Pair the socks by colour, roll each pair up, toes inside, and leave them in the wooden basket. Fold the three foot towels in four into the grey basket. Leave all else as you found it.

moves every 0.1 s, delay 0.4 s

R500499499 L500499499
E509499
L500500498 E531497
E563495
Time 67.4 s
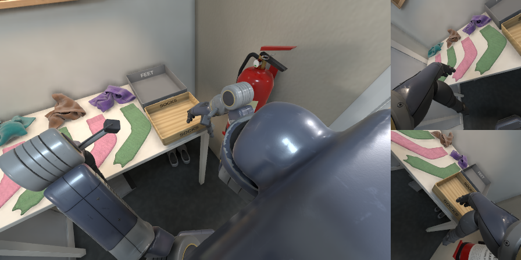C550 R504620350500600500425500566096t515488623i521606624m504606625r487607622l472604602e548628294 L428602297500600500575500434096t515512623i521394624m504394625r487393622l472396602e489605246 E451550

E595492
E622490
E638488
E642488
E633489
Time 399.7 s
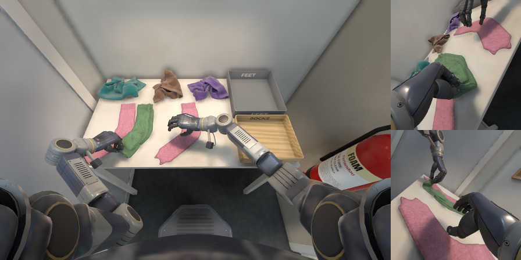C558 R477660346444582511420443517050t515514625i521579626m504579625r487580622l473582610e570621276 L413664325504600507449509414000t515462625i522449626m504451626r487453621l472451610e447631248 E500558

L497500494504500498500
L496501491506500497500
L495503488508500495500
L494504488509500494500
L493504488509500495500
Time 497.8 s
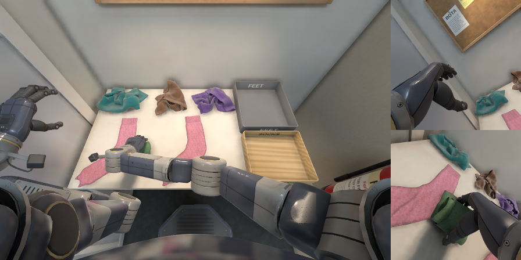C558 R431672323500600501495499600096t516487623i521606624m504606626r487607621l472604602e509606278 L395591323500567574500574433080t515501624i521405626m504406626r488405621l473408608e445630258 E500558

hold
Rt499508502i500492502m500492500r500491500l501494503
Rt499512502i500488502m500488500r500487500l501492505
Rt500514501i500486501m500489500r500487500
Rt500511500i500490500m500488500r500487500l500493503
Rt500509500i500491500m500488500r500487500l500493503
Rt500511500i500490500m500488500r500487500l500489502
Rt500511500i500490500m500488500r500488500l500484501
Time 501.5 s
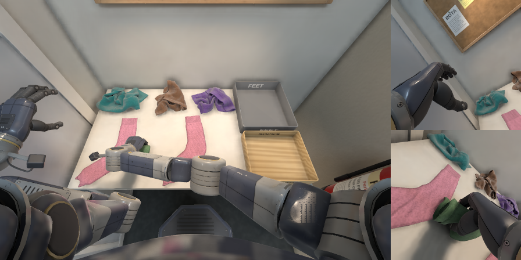C558 R431672324500600501494499600020t515526625i521561625m504560625r488556622l472557609e508606279 L395591323500567574500574433080t515501624i521405626m504406626r488405621l473408608e445630258 E500558

R501500500
hold
R501499500
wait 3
R501500500
hold
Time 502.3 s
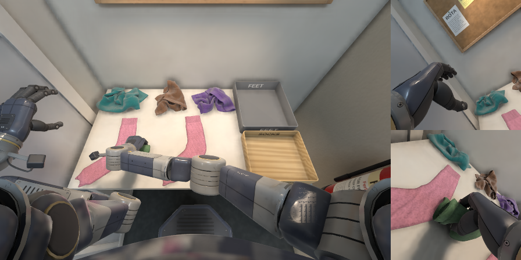C558 R431672325500600501494498600019t515525625i521561625m504560625r488556622l472556609e508605279 L395591323500567574500574433080t515501624i521405626m504406626r488405621l473408608e445630258 E500558

hold
R501499499
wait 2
R501496500
R501491500499500500500
R501487499498500500500
R501484499498500500500
R501481500498500500500
R501480500497500500500
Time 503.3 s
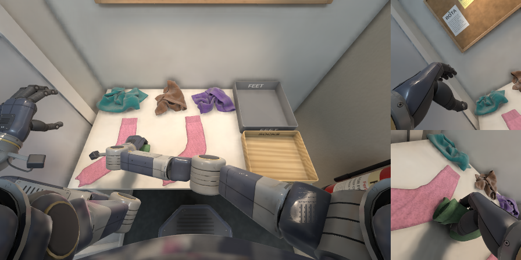C558 R431671325500600502494498600019t515525625i521561625m504560625r488556622l472556609e508605279 L395591323500567574500574433080t515501624i521405626m504406626r488405621l473408608e445630258 E500558

R502481499
R504482499
R506483499
R509483499499500500500
R512483499
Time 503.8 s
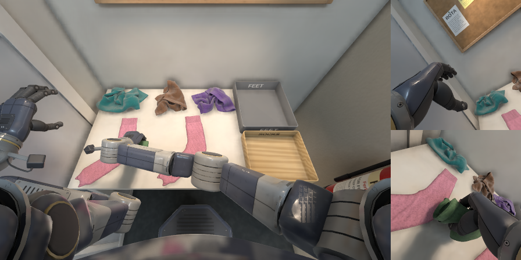C558 R431663325500600497494503600019t515526625i521561625m504560625r488555622l472556609e509605281 L395591323500567574500574433080t515501624i521405626m504406626r488405621l473408608e445630258 E500558

R513484499e510502507
R514485500
R514487499
R512490499499500500500
R509493499
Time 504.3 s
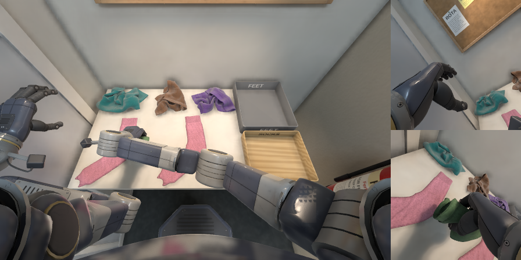C558 R434654325500600496494504600019t515526625i521561625m504560625r488555622l472556609e513606283 L395591323500567574500574433080t515501624i521405626m504406626r488405621l473408608e445630258 E500558

R505495499
hold
hold
hold
hold
